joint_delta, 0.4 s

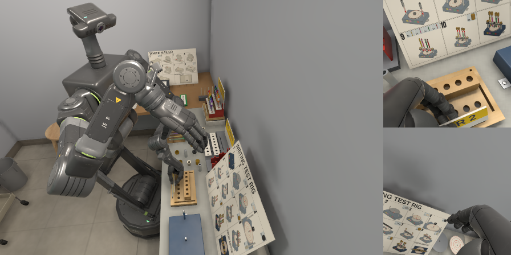R joints 91 55 -44 101 73 -108 36, 460 -316 525, 0 0 -100, 100 0 0, 96, tips 15 -12 123, 21 106 124, 4 106 125, -13 107 122, -28 104 102. L joints 43 -1 -86 91 13 -82 121, 338 -183 63, -8 -49 -87, -91 -31 26, 0, tips 15 -40 124, 24 -54 126, 6 -55 125, -10 -41 59, -21 -41 54. Torso joints 384. Base. Camera 599 -689 928, -21 71 -67, 97 25 -4

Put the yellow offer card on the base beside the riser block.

L498499494493481503506500t500494498i499503499m500502499r500500501l500500500 B500500500
